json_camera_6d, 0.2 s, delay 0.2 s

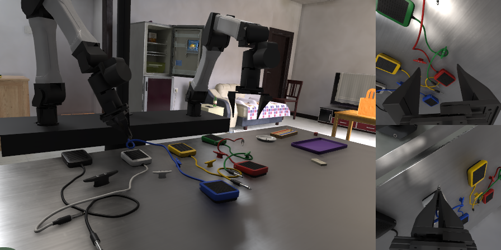R -182 28 850, 41 90 17, 91 -42 4, 5. L 187 -33 890, -7 99 13, 99 8 -11, 75. Camera 1088, 7 -97 -22
{"right": {"position": [-0.182, 0.028, 0.850], "rotation": [-0.102, -0.140, 0.985, 0.908, -0.417, 0.035], "gripper": 0.005}, "left": {"position": [0.187, -0.033, 0.890], "rotation": [0.119, -0.122, 0.985, 0.991, 0.081, -0.109], "gripper": 0.075}}

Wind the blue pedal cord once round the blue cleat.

{"right": {"position": [-0.191, 0.033, 0.794], "rotation": [-0.073, -0.089, 0.993, 0.853, -0.521, 0.016], "gripper": 0.001}, "left": {"position": [0.187, -0.032, 0.890], "rotation": [0.119, -0.121, 0.985, 0.991, 0.080, -0.110], "gripper": 0.075}}
